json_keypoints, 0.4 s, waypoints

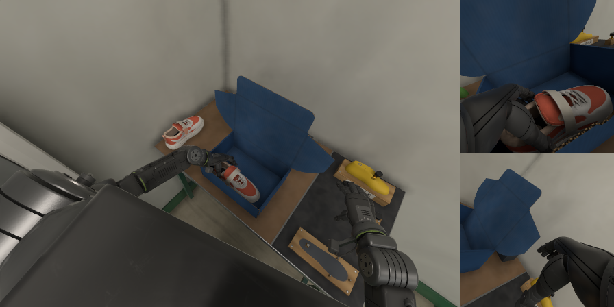R 409 -175 255, 44 12 -89, 86 23 46, 81, tips 13 -10 103, 18 89 104, 3 90 105, -11 90 102, -24 88 86. L 446 201 64, -13 -41 -91, -95 30 0, 81, tips 13 10 104, 18 -90 104, 4 -87 106, -10 -87 102, -23 -87 86. Base. Head 25 57. Camera 115 30 790, 49 23 -84, 43 -90 0
{"right": {"points": [355.7, -189.5, 361.5, 365.6, -186.3, 231.8, 451.9, -163.2, 277.9], "thumb": [12.6, -10.4, 103.3], "index": [17.7, 89.0, 104.3], "middle": [3.3, 89.6, 105.3], "ring": [-10.5, 89.9, 102.2], "little": [-23.6, 87.9, 85.7]}, "left": {"points": [461.0, 249.4, 173.0, 398.0, 215.8, 64.2, 494.0, 185.7, 64.5], "thumb": [12.7, 9.7, 103.5], "index": [17.8, -90.3, 103.7], "middle": [3.5, -87.5, 105.5], "ring": [-10.5, -86.6, 102.3], "little": [-23.5, -86.9, 86.3]}, "base": [0.0, 0.0, 0.000], "head": [0.440, 1.002]}

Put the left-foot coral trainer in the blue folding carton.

{"right": {"points": [355.5, -189.5, 361.5, 365.4, -186.3, 231.8, 451.8, -163.2, 278.0], "thumb": [12.5, -10.3, 103.3]}, "left": {"points": [461.6, 250.7, 178.2, 398.6, 217.1, 69.5, 494.6, 186.9, 69.7], "thumb": [12.7, 11.1, 103.3], "index": [17.8, -89.3, 104.7], "middle": [3.6, -89.4, 105.3], "ring": [-10.4, -89.7, 102.2], "little": [-23.5, -88.7, 85.3]}, "base": [0.1, 0.2, 0.000]}
